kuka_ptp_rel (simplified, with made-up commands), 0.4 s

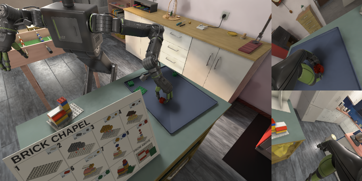R joints 109 47 -87 137 -105 92 -91, 379 -130 227, 0 0 -100, 100 0 0, 96, tips 15 -12 123, 21 106 124, 4 106 125, -13 107 122, -28 104 102. L joints 114 117 -125 114 38 -72 80, 268 613 24, 1 -1 -100, -35 -94 0, 24, tips 16 -29 124, 24 -68 125, 6 -67 125, -10 -40 63, -21 -39 57. Torso joints 419. Base. Camera 859 588 626, -71 -16 -69, -22 98 1

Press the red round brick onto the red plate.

R: PTP_REL {A1 -0.11, A2 0.07, A3 -0.09, A4 0.07, A5 -0.17, A6 -0.08, A7 0.02}
L: PTP_REL {A1 1.65, A2 0.79, A3 8.70, A4 4.99, A5 4.89, A6 -8.16, A7 -6.62}
L: GRIP(8.8)
L: SET_thumb({thumb_x -0.7, thumb_y 5.3, thumb_z 2.9})
L: SET_index({index_x 0.8, index_y -2.2, index_z 1.0})
L: SET_middle({middle_x -0.3, middle_y -2.0, middle_z 1.0})
L: SET_ring({ring_x 0.1, ring_y 0.1, ring_z -2.6})
L: SET_little({little_x -0.3, little_y -0.1, little_z -2.7})
SET_torso({t1 0.9})
